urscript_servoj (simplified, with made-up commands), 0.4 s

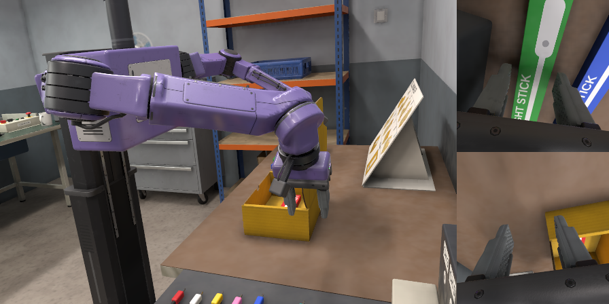R joints 98 46 69 79 -39 -77 -44, 585 -214 128, 0 37 -93, -100 0 0, 52. L joints 104 83 51 105 -73 -78 -134, 421 446 26, -1 0 -100, 3 -100 0, 52. Torso joints 725. Base. Camera 729 -882 443, -39 88 -27, 92 38 -9
right: servoj([1.7080, 0.8020, 1.2004, 1.3821, -0.6849, -1.3478, -0.7670])
right: rq_move(115)
left: servoj([1.8161, 1.4531, 0.8921, 1.8262, -1.2701, -1.3600, -2.3452])
left: rq_move(113)
set_torso([0.725])
set_base([0.000, 0.000, 0.0000])

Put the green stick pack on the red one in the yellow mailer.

left: servoj([1.7959, 1.4368, 0.8770, 1.8114, -1.2912, -1.3105, -2.3597])
set_base([0.000, 0.000, -0.0003])
